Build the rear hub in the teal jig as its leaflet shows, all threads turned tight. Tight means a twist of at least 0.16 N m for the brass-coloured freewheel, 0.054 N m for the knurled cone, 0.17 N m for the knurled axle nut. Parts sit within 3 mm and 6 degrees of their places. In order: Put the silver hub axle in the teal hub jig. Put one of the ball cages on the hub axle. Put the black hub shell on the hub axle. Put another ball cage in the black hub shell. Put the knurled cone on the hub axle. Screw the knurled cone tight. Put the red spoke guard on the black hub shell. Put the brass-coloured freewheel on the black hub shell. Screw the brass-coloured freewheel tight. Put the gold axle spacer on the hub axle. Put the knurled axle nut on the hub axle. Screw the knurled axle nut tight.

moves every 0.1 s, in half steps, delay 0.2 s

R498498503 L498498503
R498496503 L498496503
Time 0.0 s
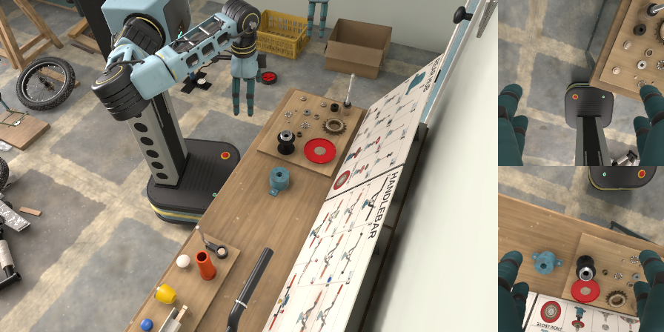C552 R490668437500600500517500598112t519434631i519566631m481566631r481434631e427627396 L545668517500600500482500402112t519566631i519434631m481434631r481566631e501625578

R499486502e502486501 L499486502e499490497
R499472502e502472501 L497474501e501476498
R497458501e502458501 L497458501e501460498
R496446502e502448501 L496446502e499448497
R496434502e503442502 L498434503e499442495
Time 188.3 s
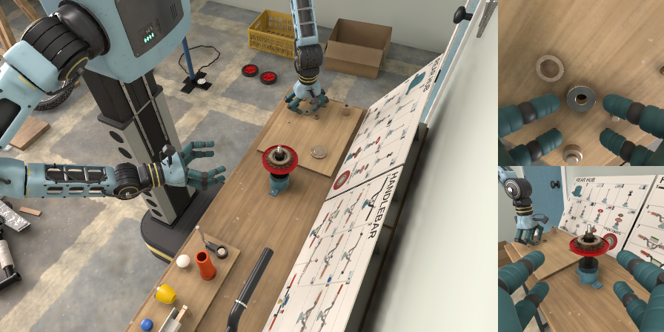C552 R468686394591518536537500407070t519457631i519543631m481543631r481457631e360630354 L536728479500600500402500480033t519524609i519475610m481476609r481525610e519619531

Lt500499499i500503498m500503498r500496498
Lt500499498
Lt500495499i500506498m500506498r500494498
Lt500496499i500505498m500505498r500495498
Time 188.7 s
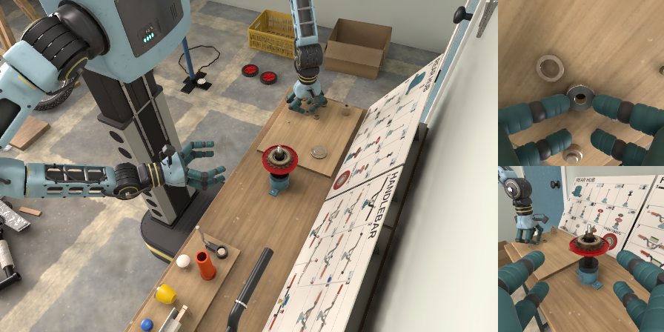C552 R468686394591518536537500407070t519457631i519543631m481543631r481457631e360630354 L536728479501600500402501480018t519517608i519483609m481484608r481517609e519619531

Li500506498r500496498
L497494501t500496497i500507496m500503498r500496498
L498484499500498500500t500495498i500508496m500503499
L493462491500488500500t500494497i500509495m500503499r500497499
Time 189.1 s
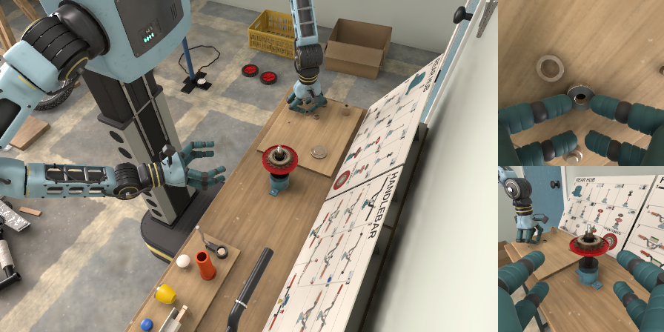C552 R468686394591518536537500407070t519457631i519543631m481543631r481457631e360630354 L536727479501600500402500480014t519515608i519485608m481489606r481511607e519619531

L487440478500474500500i500510494m500503499r500497499
L473424451500446500500
L461418425500418500500
L455422408500398500500
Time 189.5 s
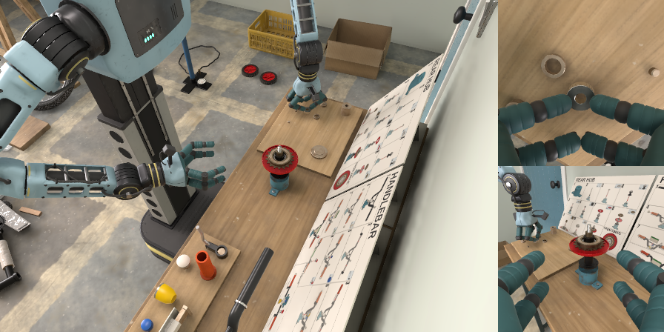C552 R468686394591518536537500407070t519457631i519543631m481543631r481457631e360630354 L535724478500600500403500477014t519515609i519485609m481492605r481508605e519617533

L453432399499388502500
L456440399499382502500e521502438
L458446400499380502500e521502431
L461450402500380500500
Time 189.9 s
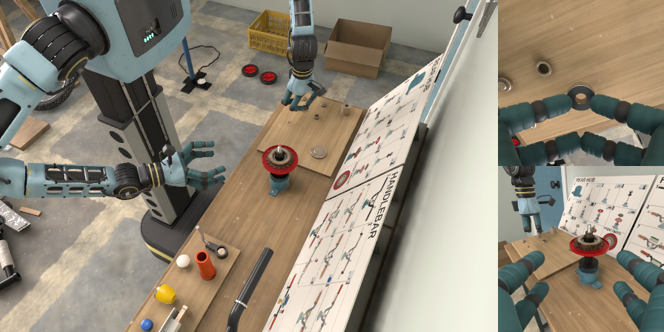C552 R468686394591518536537500407070t519457631i519543631m481543631r481457631e360630354 L529710464501600500429501430014t519515609i519485609m481493605r481507605e521615529

L464452404500382500500
L469456404500382500500
L472456404500382500500
L476458404498380499500
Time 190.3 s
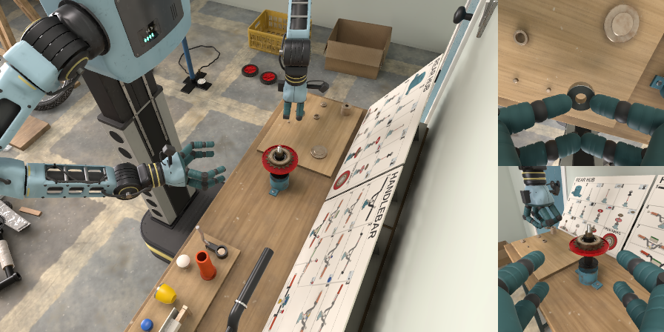C552 R468686394591518536537500407070t519457631i519543631m481543631r481457631e360630354 L523701447500600500490500400014t519515609i519485609m481493605r481507605e524616517

L478458405498380499500e499504416
L481460404498380499500
L482460403498382499500
L481460400498382499500
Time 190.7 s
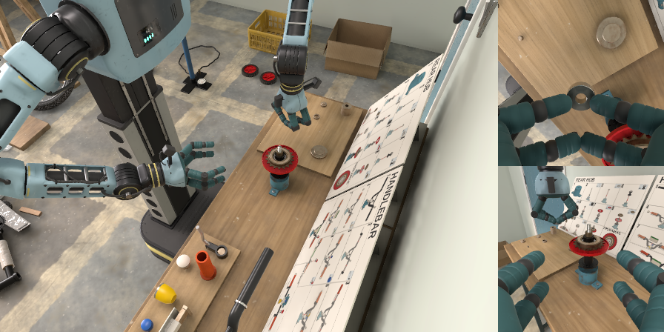C552 R468686394591518536537500407070t519457631i519543631m481543631r481457631e360630354 L519694431500600500556500417014t519515609i519485609m481493605r481507605e525618504

L480458397498382499500
L478460393498386499500
L477466395498396499500
L479484415498422499500
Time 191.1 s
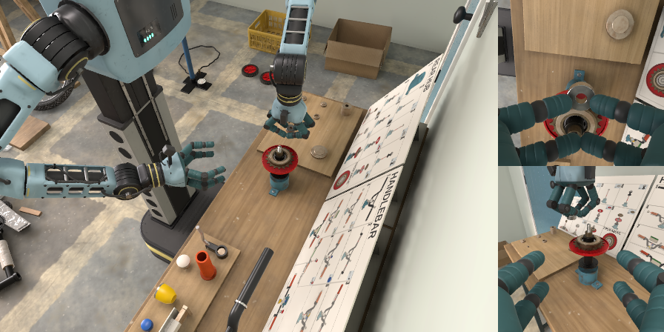C552 R468686393591518536537500407070t519457631i519543631m481543631r481457631e360630354 L516688416500600501593500463014t519515609i519485609m481493605r481507605e523618488

L484504441498448499500
L491512472
L496508491
hold
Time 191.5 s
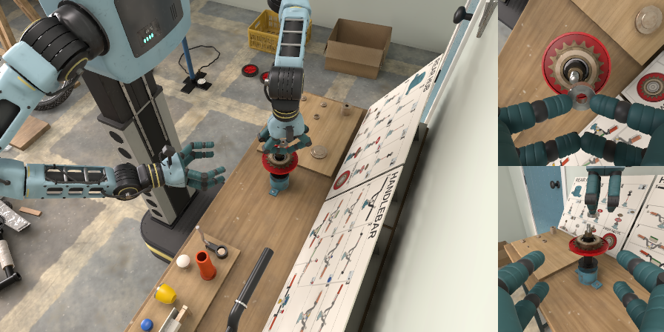C552 R468686393591518536537500407070t519457631i519543631m481543631r481457631e360630354 L513684398500600501598500520013t519515609i519485609m481493605r481507605e517619474

hold
hold
hold
L500500504t500494497i500508495m500503499r500498499
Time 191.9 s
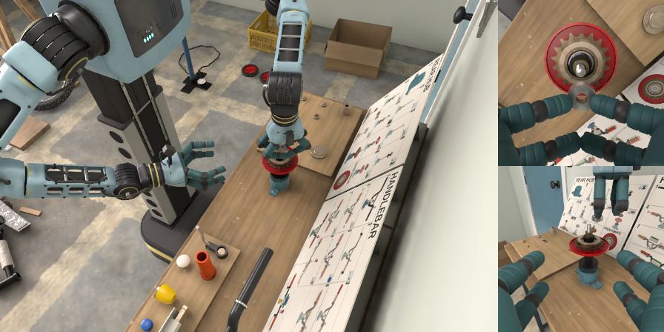C552 R468686394591518536537500407070t519457631i519543631m481543631r481457631e360630354 L512685396500600501597500525013t519515609i519485609m481493605r481507605e516619472

L498502508t500502503i500496504m500495504r500505504
L497502512499498502500
L496502511
L498500508
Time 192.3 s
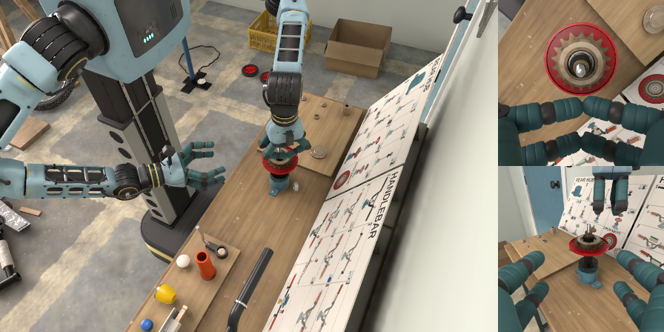C552 R468686393591518536537500407070t519457631i519543631m481543631r481457631e360630354 L512685397500600500597500525000t519509606i519494604m481493605r481507606e517619472

L500500504500500500500m500499501
Li500499501
L499498502
hold
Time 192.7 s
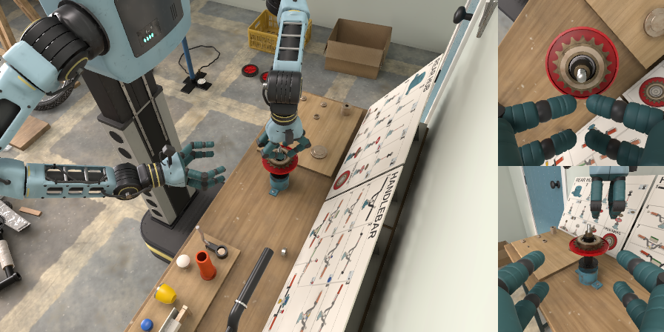C552 R468686393591518536537500407070t519457631i519543631m481543631r481457631e360630354 L512686398500600500597500526007t519512609i519489608m481488609r481512609e517620473

L498498503
hold
hold
hold
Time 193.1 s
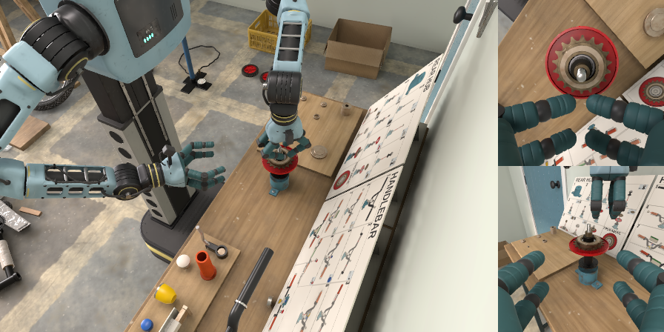C552 R468686393591518536537500407070t519457631i519543631m481543631r481457631e360630354 L512686398500600500597500525008t519512609i519488609m481488609r481512609e517620473

hold
hold
hold
hold
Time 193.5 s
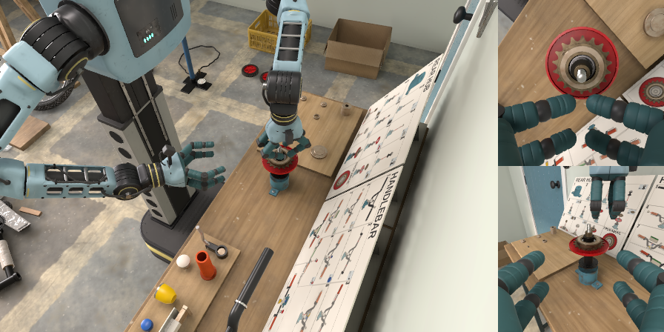C552 R468686393591518536537500407070t519457631i519543631m481543631r481457631e360630354 L512686398500600500597500525008t519512609i519488609m481488609r481512609e517620473

hold
hold
L499496502500508500500t500511500i500489500m500489500r500511500
L499494502500516500500t500514501i500487501m500486501r500514501
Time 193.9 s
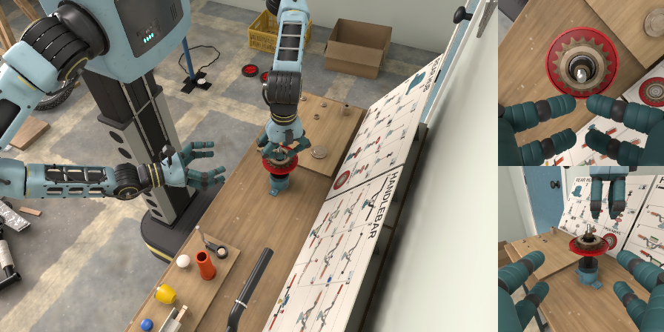C552 R468686393591518536537500407070t519457631i519543631m481543631r481457631e360630354 L512686398500600500597500525008t519512609i519488609m481488609r481512609e517620473

L499490502500528500500
L498486503500536500500t500505500i500494500m500494500
L498484503500546500500
L500482504498550499500
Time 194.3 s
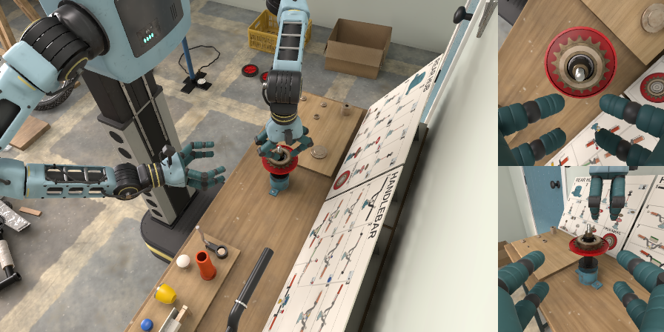C552 R468686393591518536537500407070t519457631i519543631m481543631r481457631e360630354 L512685397500600500598500518030t519524610i519477610m481477610r481523610e517619473

L501482503498550499500
L501484503500544500500
L499488502500536500500
L499490502500526500500
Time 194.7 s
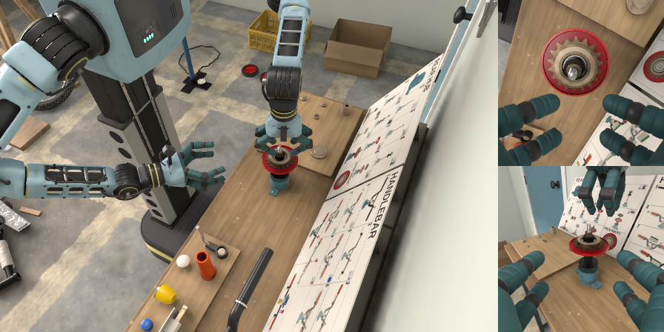C552 R468686393591518536537500407070t519457631i519543631m481543631r481457631e360630354 L512682398500600500600500491034t519525610i519475610m481475610r481525610e518618474

L498494503500516500500
hold
hold
hold
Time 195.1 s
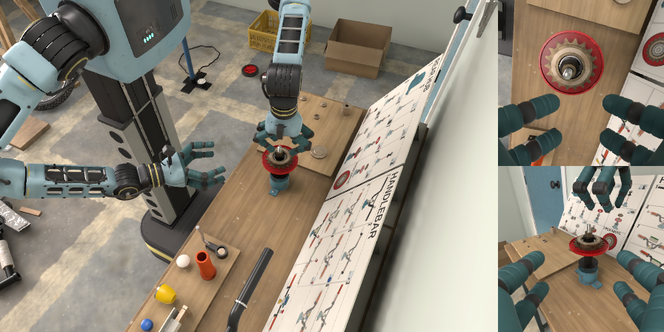C552 R468686393591518536537500407070t519457631i519543631m481543631r481457631e360630354 L512681398500600500596500474034t519525610i519475610m481475610r481525610e518616474

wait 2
Re507498492
Re516492481
Re525484471
Re531482467
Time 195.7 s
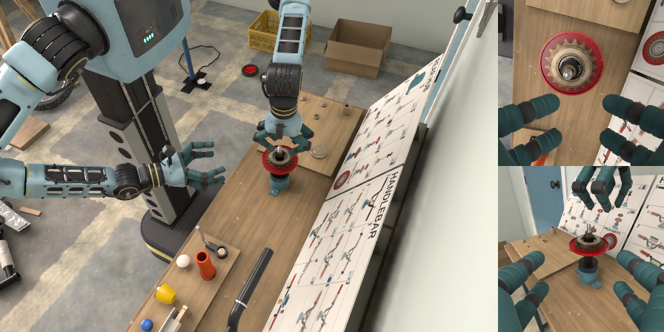C552 R468686393591518536537500407070t519457631i519543631m481543631r481457631e360630353 L512681398500600500596500472034t519525610i519475610m481475610r481525610e518616474

R500500500500502500500t500507500i500492500m500493500r500507500e529484471
R502502492499508502500t500512500i500487500m500488500r500512500e514492485
R507504485500518504500t500512500i500487500r500512500e497506505
R514506476499528506500t500512500i500488500m500488500r500512500
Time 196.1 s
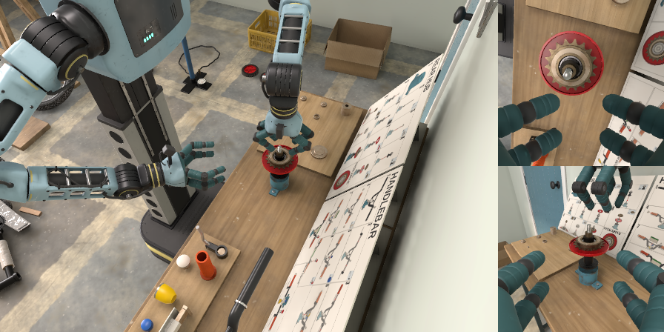C552 R468686393592517536537500407067t519458631i519542631m481542631r481458631e364628349 L512681398500600500596500473034t519525610i519475610m481475610r481525610e518616474

R520510467500538507500t500503500i500496500m500495500r500504500
R521512461501544510500t500510498i500485497m500484497r500516497
R521514457500548512500t500503499i500495499m500494499r500506499
R521514457500548512500t500511497i500484496m500484495r500517495
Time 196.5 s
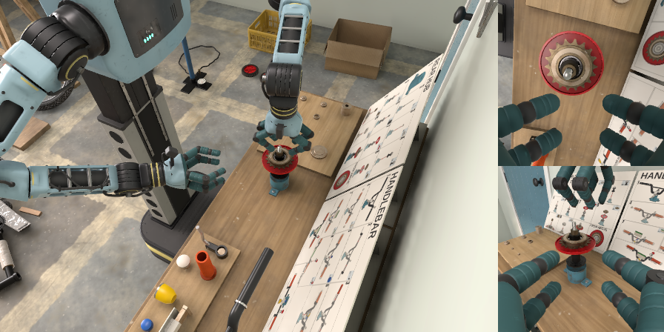C552 R470687389595520524524501403040t519472631i519528631m481529631r481471631e362630352 L512681398500600500596500473034t519525610i519475610m481475610r481525610e518616474

R520514456498548511500t500499501i500504501m500503501r500497501e454586689
R520512456499548509500i500505502e484568640
R520512456501548510500e511548567
R521518454500548512500e530540516
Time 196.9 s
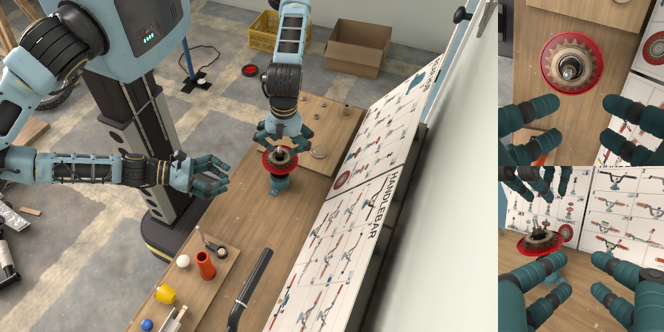C552 R474690381597526498497502400021t519480629i519517629m481518629r481483629e353642374 L512681398500600500596500473034t519525610i519475610m481475610r481525610e518616474

R522524452502548513500
R523526451502548513500
R523526451503548511500
R524528449504550509500
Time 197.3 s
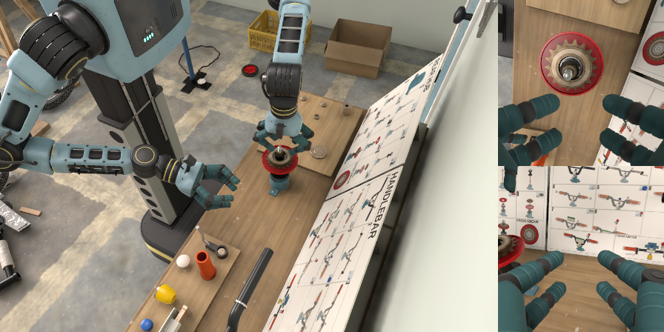C552 R478693373591531472470501405033t519475631i519524631m481525631r481476631e356650382 L512681398500600500596500473034t519525610i519475610m481475610r481525610e518616473

R525532443505550508500
R527536439505550508500
R526540437506548506500
R528542435506548506500
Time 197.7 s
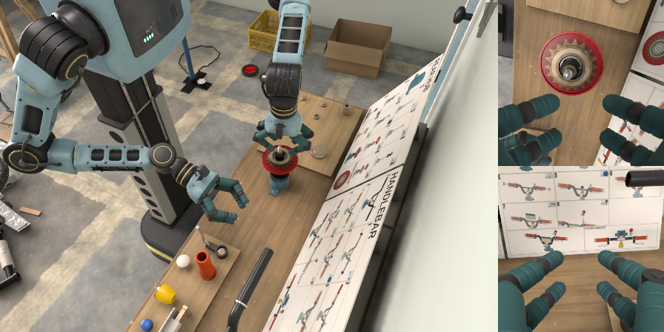C552 R482698363578536449445501417033t519475631i519525631m481525631r481475631e365659388 L512681398500600500596500473034t519525610i519475610m481475610r481525610e518616473

R525542436508550507500
R524540437508550507500
R521538438506550506500
R515536432506550506500
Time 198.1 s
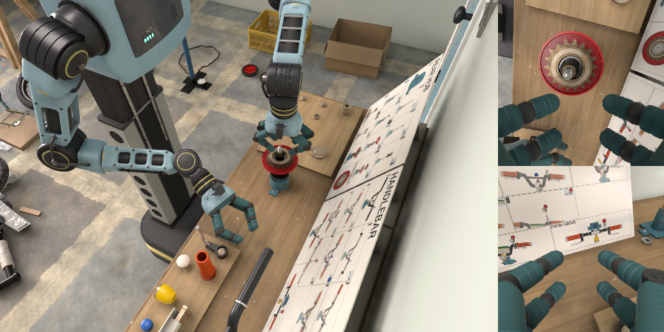C552 R486705351559541431424501435033t519475631i519525631m481525631r481475631e379667395 L512681398500600500596500473034t519525610i519475610m481475610r481525610e518616473

R510536422504550505500
R500534411505550503500
R491532403503548502500
R485524409503544499500
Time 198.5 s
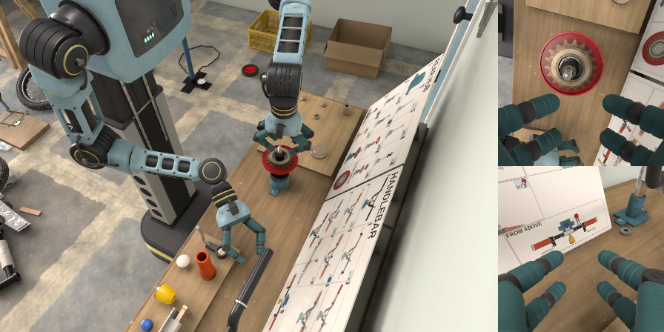C552 R489712339536545418409500460033t519475631i519525631m481525631r481475631e396671398 L512681398500600500596500473034t519525610i519475610m481475610r481525610e518616474

R482518417503540499500
R483512424503532499500
R482508429502524501500
R481506430500518500500
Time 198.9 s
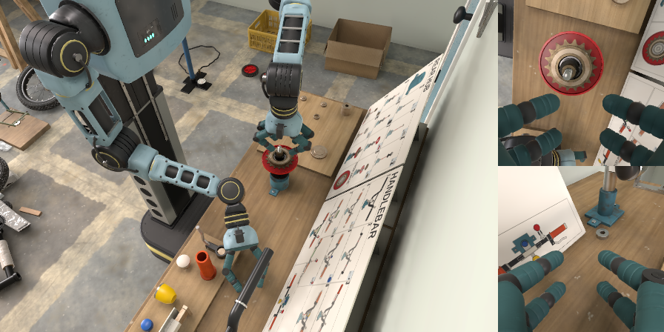C552 R487717324514546413401500484033t519475631i519525631m481525631r481475631e409671395 L512681398500600500596500473034t519525610i519475610m481475610r481525610e518616474

R482504433500514500500e527488458
R483502439500514500500
R486502445500512500500
R489500463
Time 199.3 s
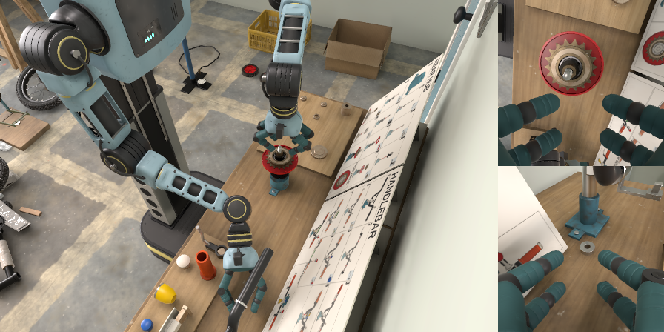C552 R484719312503547412400500497033t519475631i519525631m481525631r481475631e416669390 L512681398500600500596500473034t519525610i519475610m481475610r481525610e518616474

hold
hold
hold
hold
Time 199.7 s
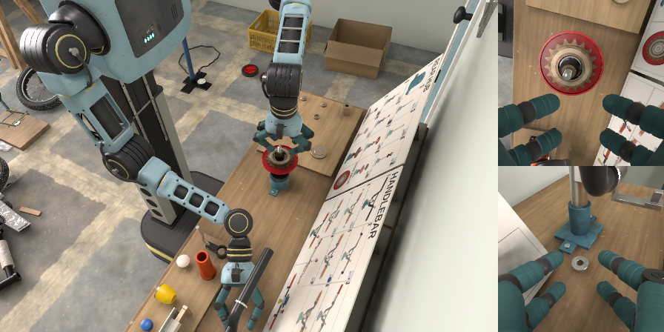C552 R483719304498547412400500502033t519475631i519525631m481525631r481475631e419668386 L512681398500600500596500473034t519525610i519475610m481475610r481525610e518616474

hold
hold
hold
R500498504
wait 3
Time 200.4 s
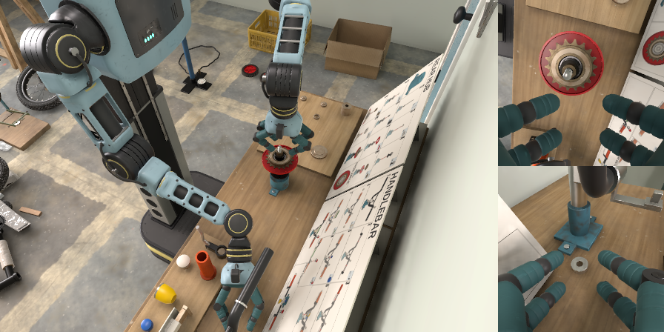C552 R483719304498547412400500502033t519475631i519525631m481525631r481475631e419668386 L512681398500600500596500473034t519525610i519475610m481475610r481525610e518616474

hold
R499498497
R499498495
R499500490
R497500489
R497500489
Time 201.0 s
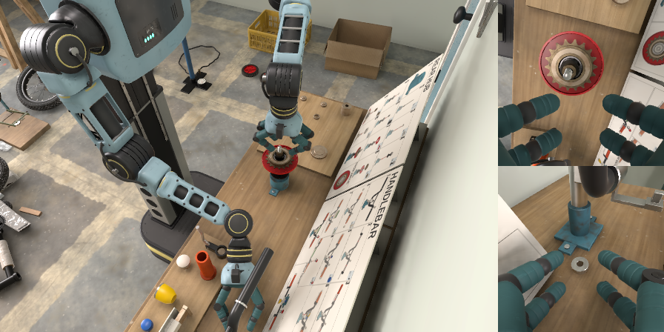C552 R483719304498547412400500502033t519475631i519525631m481525631r481475631e419667385 L512681398500600500596500473034t519525610i519475610m481475610r481525610e518616474

R497500489
R500500488
R500500488
R499500490
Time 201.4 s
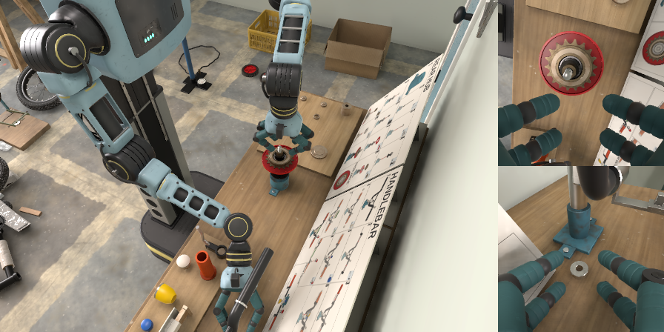C552 R482720301498547412400500502033t519475631i519525631m481525631r481475631e420667384 L512681398500600500596500473034t519525610i519475610m481475610r481525610e518616474

R497500489
R497500489
R498500487
R498500487
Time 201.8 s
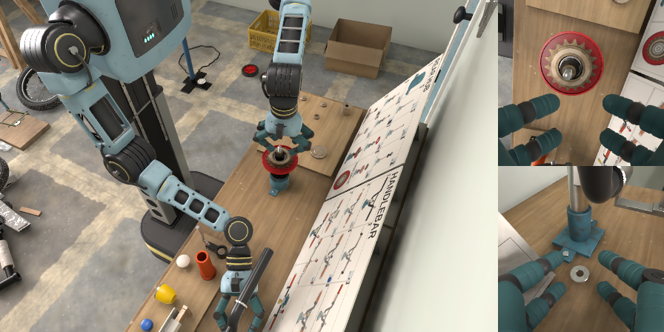C552 R483720299498547412400500502033t519475631i519525631m481525631r481475631e421666383 L512681398500600500596500473034t519525610i519475610m481475610r481525610e518616474

R500500488
R499502490
R499500490
R497500489
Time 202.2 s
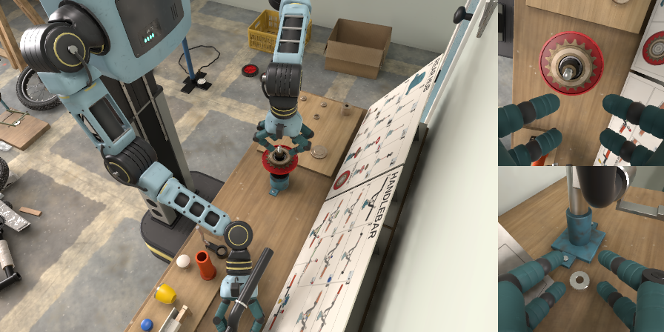C552 R483721297498547412400500502033t519475631i519525631m481525631r481475631e422666381 L512681398500600500596500473034t519525610i519475610m481475610r481525610e518616474

R497500489
R499502490
R498504492
R499508495
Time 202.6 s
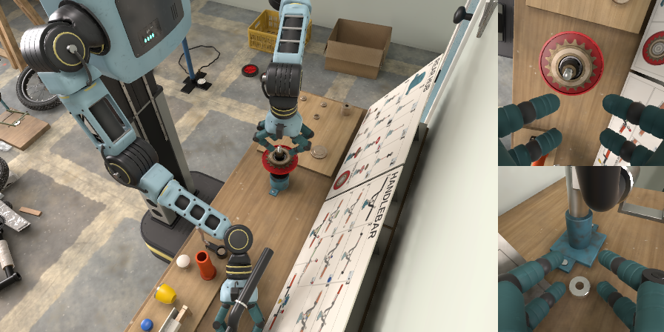C552 R482721295498547412400500502033t519475631i519525631m481525631r481475631e423665380 L512681398500600500596500473034t519525610i519475610m481475610r481525610e518616474

R498508499
R497510501
R499510502
R499508502
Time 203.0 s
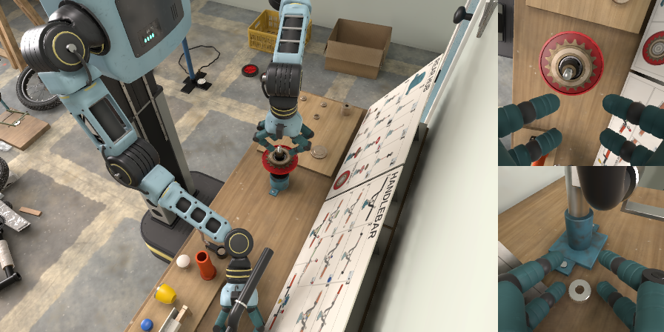C552 R482723293498547412400500502033t519475631i519525631m481525631r481475631e424664379 L512681398500600500596500473034t519525610i519475610m481475610r481525610e518616474

R498498503
Rr500499500
R499498502
hold
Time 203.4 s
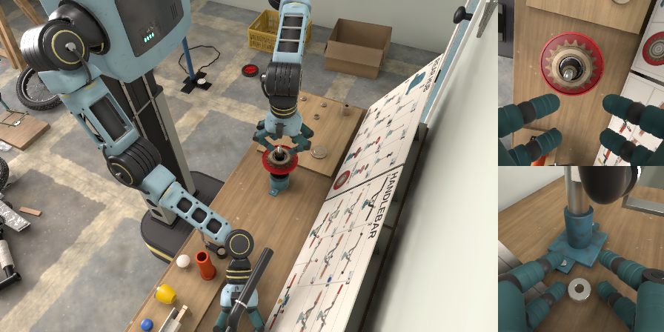C552 R482723293498547412400500502033t519475631i519525631m481525631r481476631e425663378 L512681398500600500596500473034t519525610i519475610m481475610r481525610e518616474

hold
hold
Rt500504500i500495500m500495500r500504500
hold
Rt500505500i500495500m500495500r500504500
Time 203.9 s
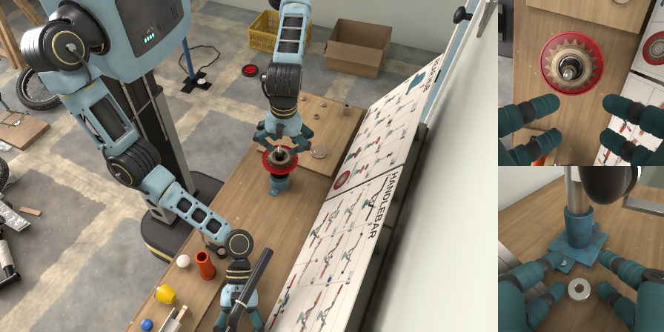C552 R482723293498547412400500502033t519475631i519525631m481525631r481475631e425664378 L512681398500600500596500473034t519525610i519475610m481475610r481525610e518616474

Rt500505500i500495500m500495500r500504500
Rt500504500i500496500m500495500r500504500
Rt500503500m500495500r500504500
Rt500502499i500496498m500495498r500503499
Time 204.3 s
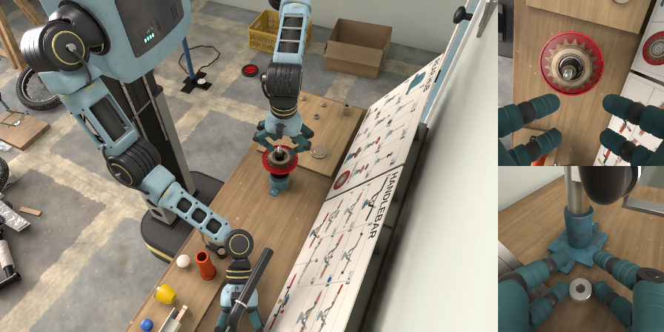C552 R482723293498547412400500502020t519482631i519518631m481520631r481480631e425664378 L512681398500600500596500473034t519525610i519475610m481475610r481525610e518616474

R499498502t500504498i500492497m500491497r500508497
Rt500507497i500488495m500486494r500513495
Rm500487495
Rt500503499i500494498r500512496
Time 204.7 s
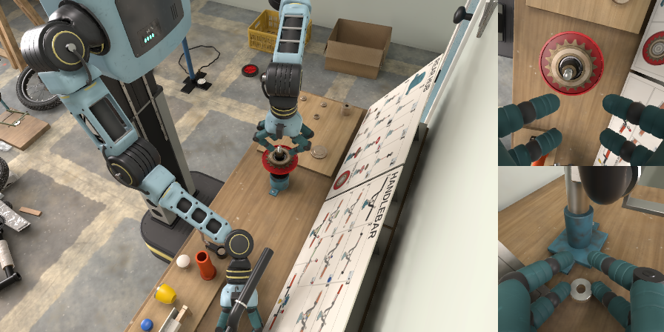C552 R482723293498547412400500502010t519486629i519512629m481518631r481481631e425664378 L512681398500600500596500473034t519525610i519475610m481475610r481525610e518616474

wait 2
R499496502
R499494502
R498492503
R499490506
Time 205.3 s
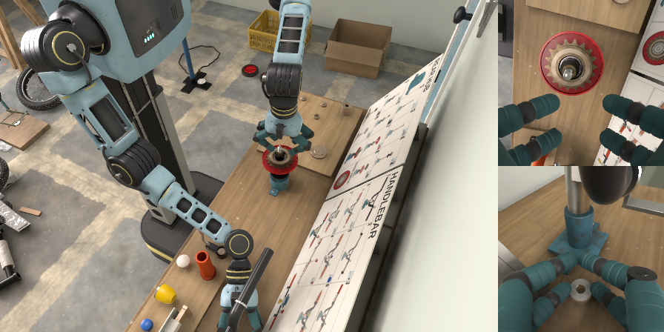C552 R482723293498547412400500502000t519490628i519505627m481517630r481482630e425664379 L512681398500600500596500473034t519525610i519475610m481475610r481525610e518616474

R498490511
R499492513498502499500
R499494513
hold
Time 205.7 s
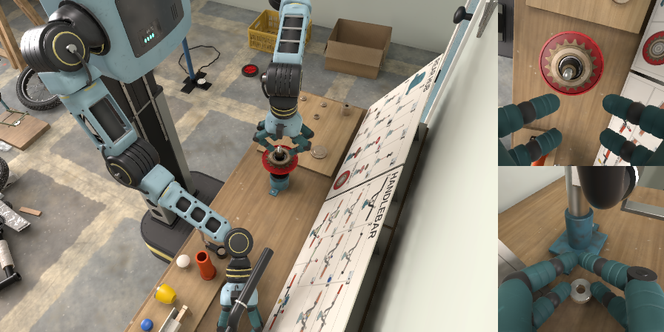C552 R482722294498547412400500502000t519490628i519505627m481517630r481482630e424664379 L512681398500600500596500473034t519525610i519475610m481475610r481525610e518616474

hold
hold
hold
R501496517
R504496535
